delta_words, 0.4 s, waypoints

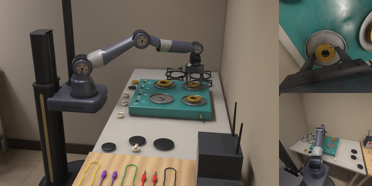R 332 724 1892, 0 100 0, -97 0 24, 73. Base. Camera 1650, 0 38 92, 100 0 0

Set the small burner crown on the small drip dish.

R left 48 up 32 away 30 ccw 1 close 6 B500500500
